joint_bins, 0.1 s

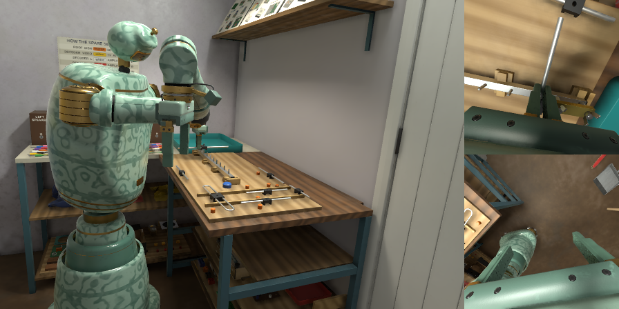R joints 98 -24 60 114 9 161 17, 412 -390 271, 0 0 -100, 0 -100 0, 110. L joints 125 124 -111 118 117 -116 -115, 242 561 87, 0 0 -100, -49 87 0, 6. Torso joints 250. Base. Camera 614 -1061 440, -11 97 -23, 99 13 6

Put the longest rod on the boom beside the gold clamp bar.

128 128 128 128 128 128 128 255 128 128 127 128 127 129 127 0 128 128 128 128
